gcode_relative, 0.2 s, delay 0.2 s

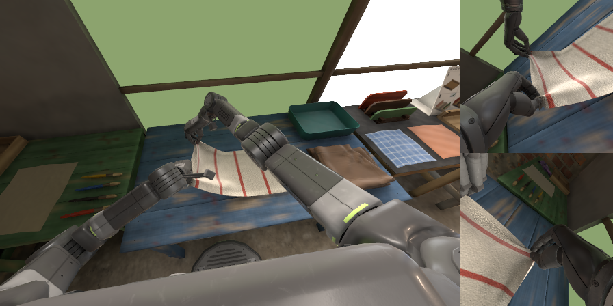R 579 80 928, 0 1 -100, 2 100 1, 0, tips 17 42 123, 21 56 127, 3 55 126, -13 47 122, -28 49 109. L 374 102 936, 0 0 -100, -100 0 0, 0, tips 16 -46 121, 17 -61 125, 4 -55 124, -12 -53 122, -28 -55 109. Base. Head -8 52. Camera 67 -9 1478, 61 -9 -79, -14 -99 0

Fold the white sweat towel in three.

T1 G91 G1 X1.7 Y-3.8 Z7.5 A-0.1 B0.1 C-2.5 S0.0
T2 G91 G1 X2.0 Y0.0 Z7.9 A-0.1 B-0.5 C-2.0 S0.0
